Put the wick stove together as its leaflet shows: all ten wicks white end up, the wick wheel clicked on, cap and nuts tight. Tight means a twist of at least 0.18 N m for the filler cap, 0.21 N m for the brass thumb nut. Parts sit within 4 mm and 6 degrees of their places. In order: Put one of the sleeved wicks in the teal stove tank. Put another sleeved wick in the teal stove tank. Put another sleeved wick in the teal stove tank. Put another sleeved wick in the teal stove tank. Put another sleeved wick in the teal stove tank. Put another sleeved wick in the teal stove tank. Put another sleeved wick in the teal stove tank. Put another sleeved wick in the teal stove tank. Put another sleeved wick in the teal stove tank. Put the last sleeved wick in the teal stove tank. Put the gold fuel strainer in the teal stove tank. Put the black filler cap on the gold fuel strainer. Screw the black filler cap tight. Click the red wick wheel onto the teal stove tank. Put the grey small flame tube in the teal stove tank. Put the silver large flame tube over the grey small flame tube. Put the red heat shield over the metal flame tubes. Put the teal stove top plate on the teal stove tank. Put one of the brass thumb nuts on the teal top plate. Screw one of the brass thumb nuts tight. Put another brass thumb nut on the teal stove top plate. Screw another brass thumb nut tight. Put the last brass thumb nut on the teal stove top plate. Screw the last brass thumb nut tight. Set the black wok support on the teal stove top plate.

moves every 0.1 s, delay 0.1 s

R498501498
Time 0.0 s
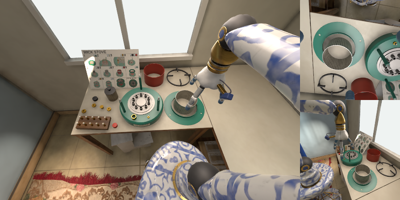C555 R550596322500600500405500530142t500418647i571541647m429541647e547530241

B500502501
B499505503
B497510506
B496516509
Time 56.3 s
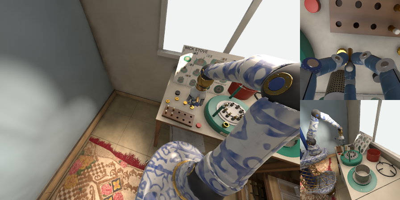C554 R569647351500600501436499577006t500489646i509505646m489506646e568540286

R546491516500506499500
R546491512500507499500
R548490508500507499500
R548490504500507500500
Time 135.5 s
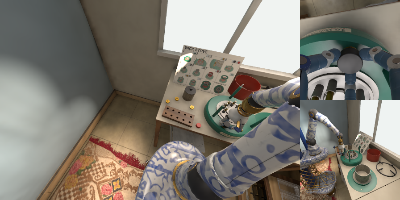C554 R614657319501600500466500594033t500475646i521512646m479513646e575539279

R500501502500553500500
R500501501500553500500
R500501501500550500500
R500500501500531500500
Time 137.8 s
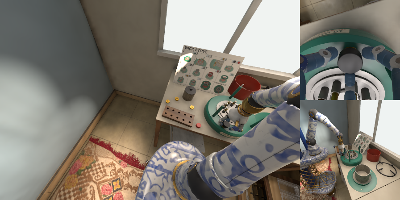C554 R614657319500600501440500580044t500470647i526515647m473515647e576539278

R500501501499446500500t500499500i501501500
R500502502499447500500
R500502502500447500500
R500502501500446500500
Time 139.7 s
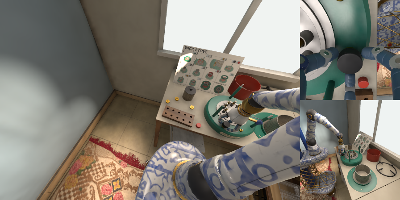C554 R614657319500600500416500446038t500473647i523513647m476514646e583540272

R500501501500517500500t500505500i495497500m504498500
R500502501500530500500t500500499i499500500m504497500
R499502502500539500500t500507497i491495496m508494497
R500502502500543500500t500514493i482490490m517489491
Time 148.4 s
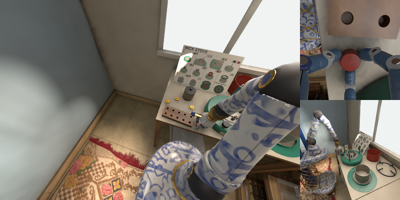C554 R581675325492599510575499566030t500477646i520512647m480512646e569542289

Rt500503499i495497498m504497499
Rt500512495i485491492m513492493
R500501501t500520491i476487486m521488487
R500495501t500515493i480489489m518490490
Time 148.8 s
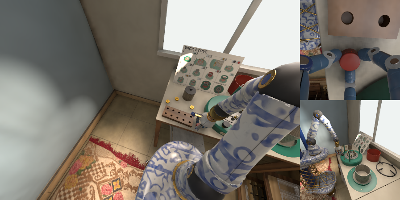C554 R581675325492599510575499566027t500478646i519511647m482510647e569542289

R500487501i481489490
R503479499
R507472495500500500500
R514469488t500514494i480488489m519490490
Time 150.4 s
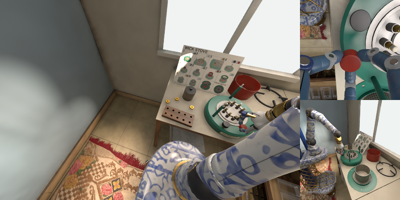C554 R628644310492599511575499566024t500480645i518510646m484510645e575538274

R513519505
R505517503
R502512502t500516493i477487487m521488488
R500507501t500514494i479488489m518489490
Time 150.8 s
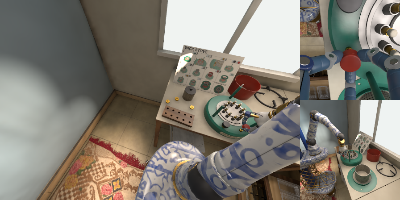C554 R636651312492599511575499566024t500480645i518510646m484510645e583543279

Rt500512495i481489490m516490491
Rm517491491
Rt500513494
hold
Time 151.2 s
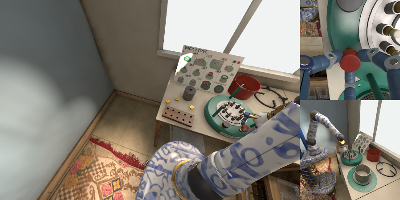C554 R636652312492599511575499566025t500479646i518510646m483510646e583543279

R501503501
R502504501
R502505501
R501505501
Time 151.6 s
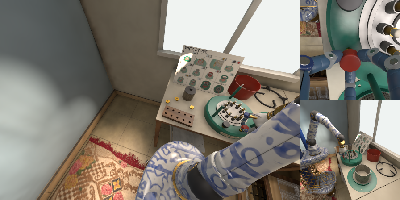C554 R636653312492599511575499566025t500479646i518510646m483510646e584543279

R500505501
R500506501
R500506501
R500506501
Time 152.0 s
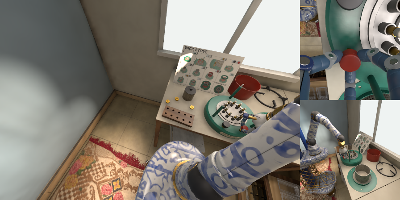C554 R636654312492599511575499566025t500479646i518510646m483510646e584544280

R500506502
R500506502
R500506501
R500506501
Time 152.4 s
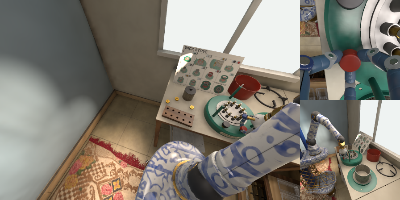C554 R637657312492599511575499566025t500479646i518510646m483510646e585545281

R500506502
R500506502
R500507501t500514493m518490490
R500508501t500516492i478488487m520489488
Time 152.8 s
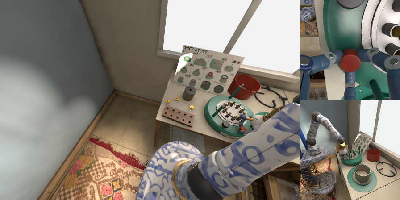C554 R637658312493599511575498566024t500479646i518510646m483510645e586545281

R500509502t500518491i475486485m522488486
R500510502t500519491i474486484m523487486
R500502502
hold
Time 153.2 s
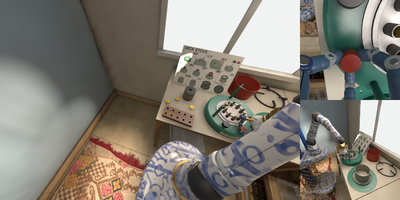C554 R637659312493599511575498566023t500480645i518510646m484509644e587545281

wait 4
R500501502
R500500502
hold
R500500501
hold
R500500502
hold
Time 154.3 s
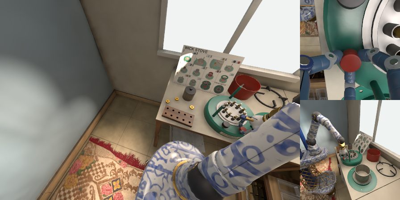C554 R636658312493599510575499566024t500480645i518510646m484509645e586545281

hold
R500499502t500510496i486492493m513493494
Rt500500499i499500500m501500500
R500499501t500499500i501500500m499500500
R500498501t500499500i501501500m499501500
R500493501t500499499i501501499m499501499
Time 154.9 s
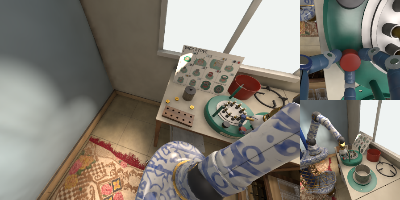C554 R636658312493599511575499566029t500477646i521512647m481510646e586545281

R500487501t500498499i501501499m499501499
R499477502t500498499i502501499m498501499
R499469504t500498501i503502500m497502501
R497461509499500500500t500498501m496502501
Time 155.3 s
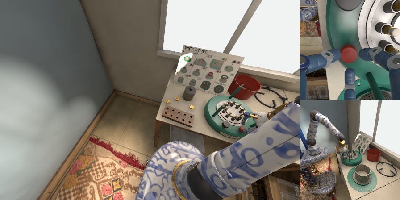C554 R636647313493599511575498566033t500475645i522513646m480512645e581541278

R494458516498500499500t500498501
R489461526498500499500m497502501
R486469535498500499500
R483480542t500499500
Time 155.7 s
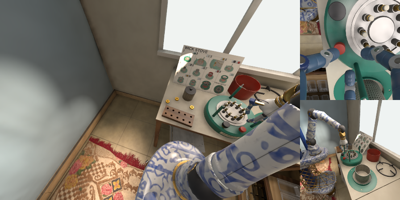C554 R632630323495599509575498566038t500473646i524514646m476514646e574538278

R481490546498500500500
R480499547
R478503548499500499500
R475504547
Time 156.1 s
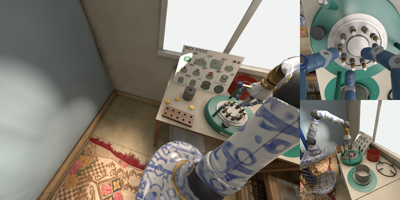C554 R622627343495600506575500566039t500472646i524514646m476514646e572541286

R472504545499500499500
R469503542499500499500
R467503540499500499500
R464504537
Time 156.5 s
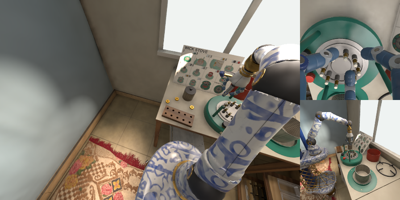C554 R611628359497600504575500566039t500472646i524514646m476514646e570544293

R462504535500500499500
R460504533499499498500
R458505531
R458509530499500499500
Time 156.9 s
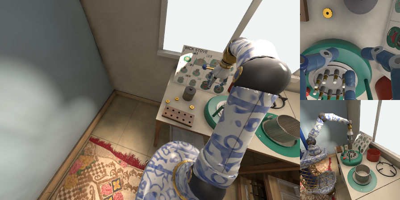C554 R593629373499600502575500567039t500472646i524514646m476514646e565548301

R460514528
R466520525499500499500
R473525520
R483528513
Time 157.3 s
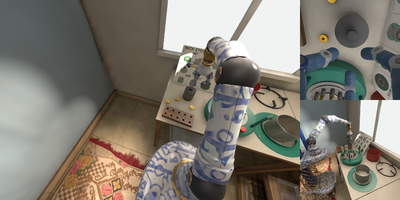C554 R575638385500600500575500566039t500472646i524514646m476514646e557555312

R492526507
R497520503
R500513502
R500507501
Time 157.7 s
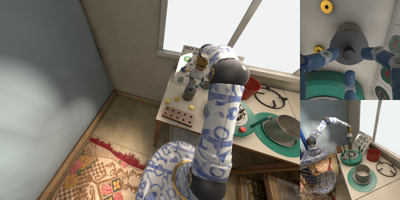C554 R573646386500600500575500566039t500472646i524514646m476514646e557558314

hold
hold
hold
R502504501
R503506501
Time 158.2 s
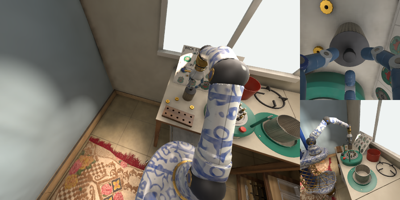C554 R573646386500600500575500566039t500472646i524514646m476514646e557558314

R503512501
R502517500
R500515501
R500511502
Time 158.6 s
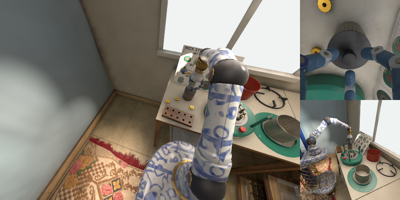C554 R574652386500600500575500566039t500472646i524514646m476514646e557559315

R500507502
hold
hold
Rt500502500i498499500m502499500
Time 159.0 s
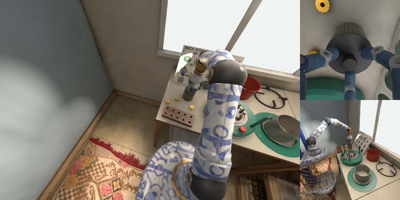C554 R574654386500600500575500566039t500472646i524514646m476514646e558560316

R500503502t500504500i496498500m504498500
hold
Rt500504500i496498500m504498500
R500503501499500500500t500504500i496497500m504498500
Ri496497500m504498500
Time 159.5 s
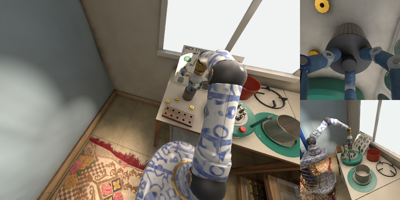C554 R574654386500600501575500566032t500476646i521513647m479512646e558560316

Rt500504500i496497500m504498500
Rt500504500i495497500m504498500
Rm504497500
Rt500499500i495497500m504497500
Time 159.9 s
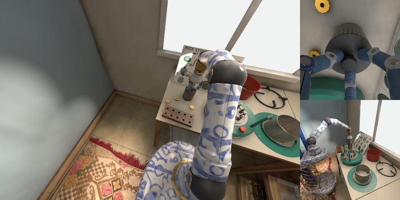C554 R574653386500600500575500566024t500480646i519511647m483510646e558560316

Ri495497500m504497500
Ri495497500m500499500
Ri494497499
R500504501i494497499
R500497500i494497499
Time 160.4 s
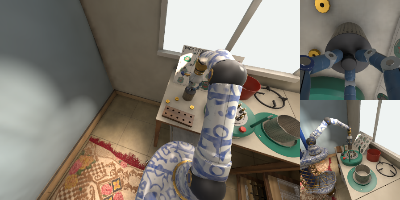C554 R574653386500600500575500566020t500479646i514508647m485509647e558560316

R501489500t500503499i495497498m506497498
R505479498t500512495i486492491m516491491
R511472493t500520491i478487484m525486484
R520468487t500521489i476486482m526486482
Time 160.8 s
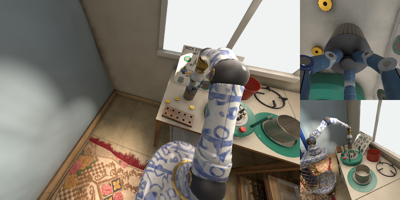C554 R575648385500600500575500566017t500480646i512507647m486508647e558558314

R527468482
R531471479
R534473477m524486483
R536476476
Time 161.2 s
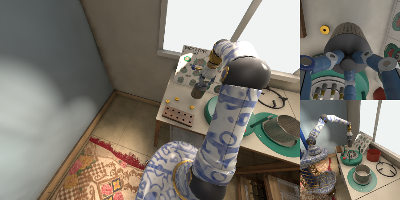C554 R588632376500600500575500567015t500481646i511506646m487507646e562549303

R537479475
R537480475
R537481474
R538483474
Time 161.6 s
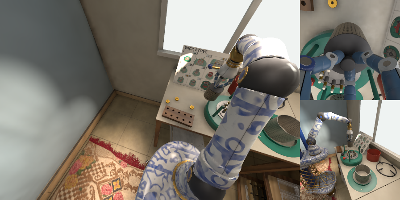C554 R603623366500600500575500567015t500481646i511506646m487507646e566546298

R538484474
R539486473499501500500
R539490474
R536498476
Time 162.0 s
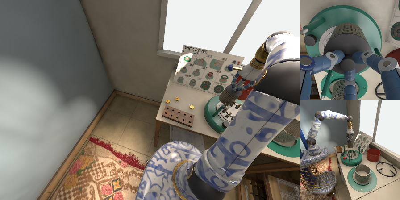C554 R622615352500600500575500566015t500481646i511506646m487507646e573544291

R532506478
R522514485
R512519493
R504518499
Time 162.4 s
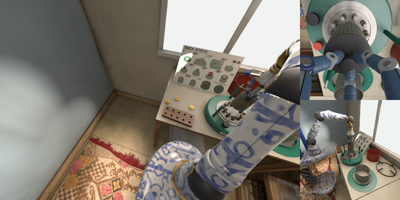C554 R634618343500600500575500566015t500481646i511506646m487507646e577545290

R501513501
R500507501m524485483
hold
hold
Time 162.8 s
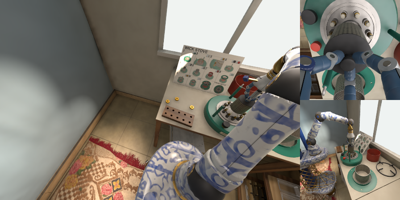C554 R635622343500600500575500566015t500481646i511506646m487507646e577546291

R500502504501500499500
R500504505
R499508503
R499512502
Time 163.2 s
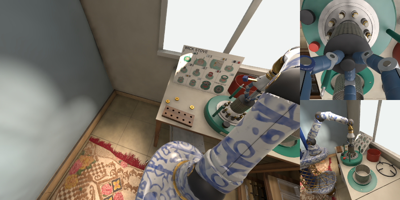C554 R635623343501600501575499566015t500481646i511506646m487507646e577546291

R500515502501500500500
R500516502
R500516501
R500514501
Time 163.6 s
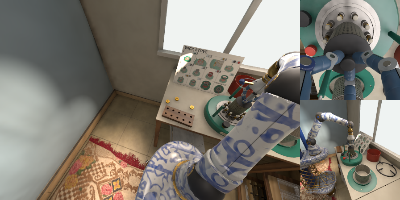C554 R634630344501600502575498566015t500481646i511506646m487507646e578546292

R500513501
R500511502
R500509502
R500507501i478486483m523484483
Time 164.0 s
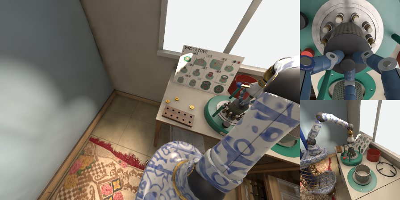C554 R634635344501600502575498566015t500481646i511506646m487507646e579547293

R500505501
R500504501
hold
hold
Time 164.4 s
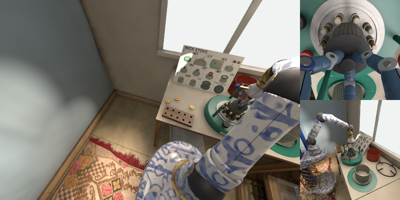C554 R634636344501600502575498566014t500481646i511506646m487507646e579548293

Rt500515493i483489489m516488489
Rt500491503i507503503m495501502
Rt500450503i542524505m460522505
Rt500418487i577544489m425544489
Rt500424482i575544483m427544483
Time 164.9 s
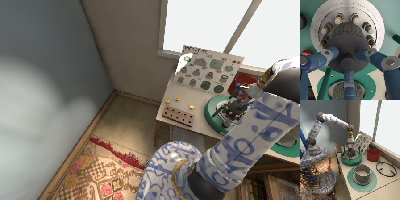C554 R635636344501600502575498566090t500439650i542524652m457524652e579548293

Rt500458482i549529480m451530479
Rt500482488i524514483m477514483
Rt500490492
Rt500492493i505503495
